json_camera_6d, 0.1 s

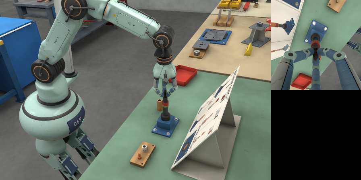R 125 13 1073, 8 83 56, -85 -24 47, 10, tips 0 -14 145, 11 6 145, -11 7 145. Base. Camera 803, -9 -83 -55
{"arm": {"position": [0.125, 0.013, 1.073], "rotation": [-0.526, 0.507, -0.684, -0.847, -0.240, 0.474], "gripper": 0.010, "thumb": [0.000, -0.014, 0.145], "index": [0.011, 0.006, 0.145], "middle": [-0.011, 0.007, 0.145]}, "base": [0.000, 0.000, 0.000]}

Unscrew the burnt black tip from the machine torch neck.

{"arm": {"position": [0.125, 0.013, 1.072], "rotation": [-0.524, 0.507, -0.685, -0.848, -0.239, 0.472], "gripper": 0.000, "thumb": [0.000, -0.001, 0.138], "index": [-0.005, -0.005, 0.135], "middle": [0.004, -0.003, 0.135]}, "base": [0.000, 0.000, 0.000]}
